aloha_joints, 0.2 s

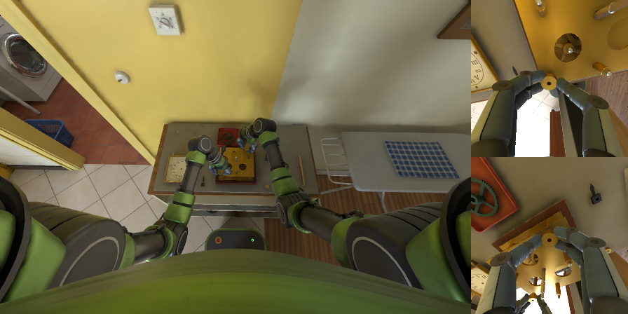R joints -12 14 80 32 -71 124, 573 -60 119, -1 -1 -100, -44 -90 2, 17, tips 0 -19 145, 12 15 146, -12 14 146. L joints -12 0 97 40 -101 88, 436 75 119, 1 1 -100, -35 -94 -1, 17, tips 0 18 144, 12 -15 145, -12 -16 146. Torso joints 817. Base. Head 0 63. Camera 97 0 953, 45 0 -89, 0 -100 0
[-0.214, 0.008, 1.701, 0.693, -1.763, 1.541, 0.13, 0.000, 0.018, 0.144, 0.012, -0.015, 0.145, -0.012, -0.016, 0.146, -0.214, 0.249, 1.401, 0.555, -1.238, 2.167, 0.13, 0.000, -0.019, 0.145, 0.012, 0.015, 0.146, -0.012, 0.014, 0.146, 0.817, 0.000, 0.000, 0.000, 0.001, 1.099]

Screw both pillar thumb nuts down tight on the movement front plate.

[-0.217, 0.047, 1.658, 0.690, -1.896, 1.382, 0.13, 0.000, 0.019, 0.144, 0.012, -0.016, 0.145, -0.012, -0.017, 0.146, -0.233, 0.218, 1.443, 0.464, -1.133, 2.375, 0.13, 0.000, -0.020, 0.145, 0.012, 0.016, 0.146, -0.012, 0.015, 0.146, 0.817, 0.000, 0.000, 0.000, 0.002, 1.099]
